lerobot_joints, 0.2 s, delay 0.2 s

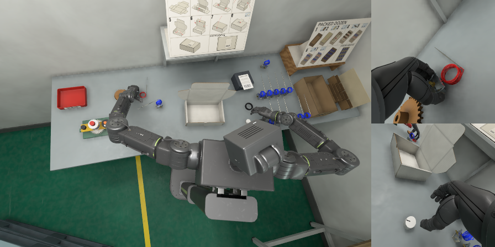R joints 41 86 -70 120 101 -27 -35, 396 -271 129, 4 13 -99, 61 78 13, 53, tips 12 6 104, 18 72 106, 3 72 105, -10 72 102, -22 73 92. L joints 44 71 -78 68 100 -13 -14, 512 523 16, 9 0 -100, -100 0 -9, 33, tips 13 -12 104, 18 -58 105, 3 -57 105, -11 -64 102, -23 -54 92. Torso joints 881. Base. Camera -12 245 1133, 30 -7 -95, 8 -99 9
{"right_j1.pos": 41.4, "right_j2.pos": 86.2, "right_j3.pos": -69.8, "right_j4.pos": 120.1, "right_j5.pos": 101.0, "right_j6.pos": -27.3, "right_j7.pos": -35.4, "right_grip.pos": 65, "right_thumb_x.pos": 12.2, "right_thumb_y.pos": 6.5, "right_thumb_z.pos": 104.1, "right_index_x.pos": 17.9, "right_index_y.pos": 71.6, "right_index_z.pos": 105.5, "right_middle_x.pos": 3.0, "right_middle_y.pos": 71.7, "right_middle_z.pos": 105.1, "right_ring_x.pos": -10.3, "right_ring_y.pos": 72.3, "right_ring_z.pos": 102.3, "right_little_x.pos": -22.5, "right_little_y.pos": 72.7, "right_little_z.pos": 92.3, "left_j1.pos": 44.0, "left_j2.pos": 70.8, "left_j3.pos": -78.3, "left_j4.pos": 68.0, "left_j5.pos": 99.8, "left_j6.pos": -13.2, "left_j7.pos": -14.1, "left_grip.pos": 41, "left_thumb_x.pos": 12.7, "left_thumb_y.pos": -12.0, "left_thumb_z.pos": 104.3, "left_index_x.pos": 17.9, "left_index_y.pos": -58.3, "left_index_z.pos": 105.0, "left_middle_x.pos": 3.5, "left_middle_y.pos": -57.1, "left_middle_z.pos": 105.1, "left_ring_x.pos": -10.5, "left_ring_y.pos": -63.7, "left_ring_z.pos": 102.2, "left_little_x.pos": -23.4, "left_little_y.pos": -53.5, "left_little_z.pos": 92.0, "t1.pos": 881.1, "forward.pos": 0.0, "left.pos": 0.0, "turn_left.pos": 0.0}

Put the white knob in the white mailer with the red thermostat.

{"right_j1.pos": 41.4, "right_j2.pos": 86.3, "right_j3.pos": -69.9, "right_j4.pos": 120.2, "right_j5.pos": 101.1, "right_j6.pos": -27.2, "right_j7.pos": -35.5, "right_grip.pos": 65, "right_thumb_x.pos": 12.3, "right_thumb_y.pos": 6.8, "right_thumb_z.pos": 104.1, "right_index_x.pos": 17.9, "right_index_y.pos": 71.8, "right_index_z.pos": 105.5, "right_middle_x.pos": 3.1, "right_middle_y.pos": 71.9, "right_middle_z.pos": 105.1, "right_ring_x.pos": -10.3, "right_ring_y.pos": 72.5, "right_ring_z.pos": 102.3, "right_little_x.pos": -23.2, "right_little_y.pos": 75.5, "right_little_z.pos": 91.0, "left_j1.pos": 49.0, "left_j2.pos": 76.4, "left_j3.pos": -79.5, "left_j4.pos": 75.8, "left_j5.pos": 90.2, "left_j6.pos": -17.1, "left_j7.pos": -2.9, "left_grip.pos": 23, "left_thumb_x.pos": 14.2, "left_thumb_y.pos": -34.8, "left_thumb_z.pos": 99.3, "left_index_x.pos": 16.7, "left_index_y.pos": -44.7, "left_index_z.pos": 101.5, "left_middle_x.pos": 3.6, "left_middle_y.pos": -48.9, "left_middle_z.pos": 102.2, "left_ring_x.pos": -10.6, "left_ring_y.pos": -60.3, "left_ring_z.pos": 101.3, "left_little_x.pos": -23.4, "left_little_y.pos": -53.1, "left_little_z.pos": 92.0, "t1.pos": 881.2, "forward.pos": 0.1, "left.pos": 0.0, "turn_left.pos": 0.0}
